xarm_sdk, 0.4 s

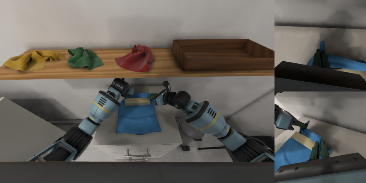R 578 -96 834, 59 57 -57, 69 -73 -1, 8. L 635 68 798, 50 -11 -86, -20 -98 1, 5. Base. Head 0 49. Camera 186 0 1323, 66 0 -75, 0 -100 0
right.set_servo_cartesian([577.7, -95.9, 833.8, -179.1, -55.0, 42.8])
right.set_gripper_position(61)
left.set_servo_cartesian([634.5, 67.5, 797.8, 179.5, -31.1, -11.2])
left.set_gripper_position(36)
base.move(0.0, 0.0, 0.0)
head.move(0.1, 48.8)

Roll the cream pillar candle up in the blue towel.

right.set_servo_cartesian([577.3, -96.0, 833.5, -179.1, -55.0, 42.8])
right.set_gripper_position(60)
left.set_servo_cartesian([618.6, 77.6, 819.3, 178.9, -41.4, -19.8])
left.set_gripper_position(0)
head.move(0.1, 48.7)
